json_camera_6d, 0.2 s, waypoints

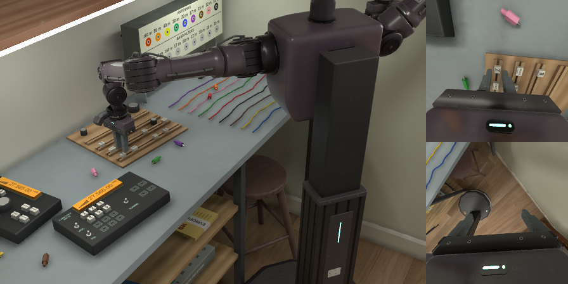R 604 -393 1929, 3 85 53, 95 -19 25, 110. L -313 17 1828, 2 85 53, -77 -32 55, 23. Base. Camera 1038, -3 -85 -53
{"right": {"position": [0.604, -0.393, 1.929], "rotation": [-0.311, -0.496, 0.811, 0.950, -0.185, 0.250], "gripper": 0.110}, "left": {"position": [-0.313, 0.017, 1.828], "rotation": [-0.639, 0.420, -0.644, -0.768, -0.323, 0.552], "gripper": 0.023}, "base": [0.000, 0.000, 0.000]}

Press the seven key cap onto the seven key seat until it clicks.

{"right": {"position": [0.603, -0.393, 1.929], "rotation": [-0.311, -0.497, 0.810, 0.950, -0.185, 0.251], "gripper": 0.110}, "left": {"position": [-0.314, 0.019, 1.829], "rotation": [-0.646, 0.418, -0.639, -0.763, -0.325, 0.559], "gripper": 0.023}, "base": [0.000, 0.000, 0.000]}
